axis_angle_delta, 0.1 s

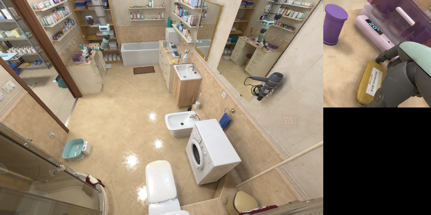R 582 -238 13, 1 1 -100, 97 26 1, 72, tips 15 -12 123, 26 105 125, 5 44 74, -11 40 66, -27 37 60. Base. Camera -546 2794 1356, -14 -68 -72, -98 18 2

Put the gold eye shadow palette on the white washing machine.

position: 0.0 0.0 0.0; rotation: -0.60 -0.68 -0.43 0.1; gripper: 7.1; thumb: 0.0 0.0 0.0; index: 0.0 -0.1 0.0; middle: 0.0 0.0 0.0; ring: 0.0 0.0 0.0; little: 0.0 0.0 0.0
